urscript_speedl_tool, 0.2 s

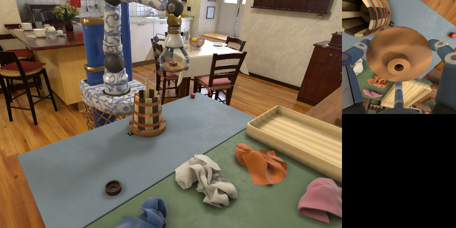R 23 306 1021, 1 100 0, 79 -1 62, 114, tips 0 -64 147, 56 33 146, -57 32 146. Base. Camera 598, 2 49 87, 100 -4 0

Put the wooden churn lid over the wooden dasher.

speedl(in_tool([-0.001, -0.233, -0.004, 0.00, 0.02, 0.00]), a=5)
rq_move(77)
set_thumb([0.000, 0.000, 0.000])
set_index([0.000, 0.000, 0.000])
set_middle([0.000, 0.000, 0.000])
set_base([0.000, 0.000, 0.00])
